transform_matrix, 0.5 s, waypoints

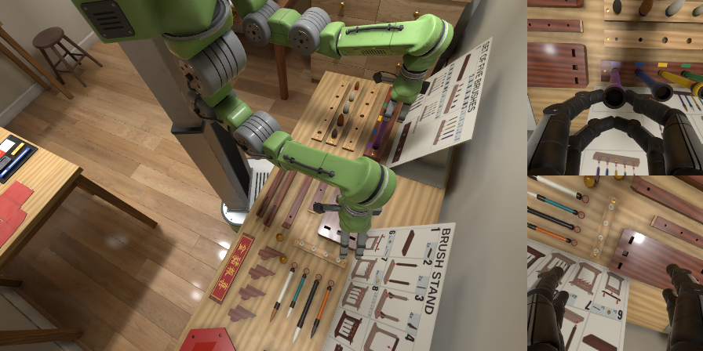R 383 -446 178, 0 0 -100, 0 100 0, 126, tips 18 -74 147, 18 74 147, -18 74 147, -18 -74 147. L 547 -97 196, 0 -1 -100, 40 92 -1, 20, tips 19 17 146, 18 -19 146, -18 -5 141, -18 4 140. Base. Camera 279 -664 866, -16 47 -87, 99 7 -15
right matrix: -1.000 0.000 -0.002 0.383 0.000 1.000 0.000 -0.446 0.002 0.000 -1.000 0.178; gripper: 0.126; thumb: 0.018 -0.074 0.147; index: 0.018 0.074 0.147; middle: -0.018 0.074 0.147; ring: -0.018 -0.074 0.147
left matrix: -0.918 0.396 -0.001 0.547 0.396 0.918 -0.011 -0.097 -0.003 -0.010 -1.000 0.196; gripper: 0.020; thumb: 0.019 0.017 0.146; index: 0.018 -0.019 0.146; middle: -0.018 -0.005 0.141; ring: -0.018 0.004 0.140
base: 0.000 0.000 0.000

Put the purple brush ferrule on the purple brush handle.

right matrix: -1.000 0.000 -0.001 0.383 0.000 1.000 -0.001 -0.446 0.001 -0.001 -1.000 0.178
left matrix: -0.918 0.396 0.003 0.547 0.396 0.918 0.003 -0.097 -0.001 0.004 -1.000 0.182; gripper: 0.026; thumb: 0.019 0.021 0.145; index: 0.018 -0.023 0.146; middle: -0.018 -0.008 0.141; ring: -0.018 0.007 0.141
base: 0.000 0.000 0.001
